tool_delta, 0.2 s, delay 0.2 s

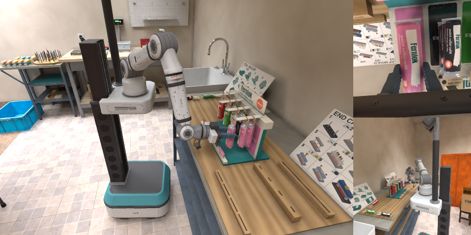R 252 520 738, 97 17 18, -18 0 98, 36. Base. Camera 1491, 0 51 86, 100 1 0

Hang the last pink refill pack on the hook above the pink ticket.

R503500517500500500497 B500500500
